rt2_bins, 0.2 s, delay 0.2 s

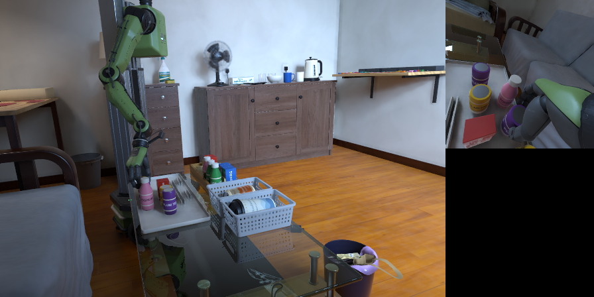R 211 -572 506, 14 3 -99, -16 -99 -6, 48, tips 15 15 124, 24 78 125, 6 78 125, -10 40 66. Base. Camera 727 -1608 903, -18 95 -24, 98 17 -4

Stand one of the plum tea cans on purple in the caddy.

0 128 128 128 128 128 128 180 128 125 128 128 126 128 129 130 128 128 128 128 128 128 128
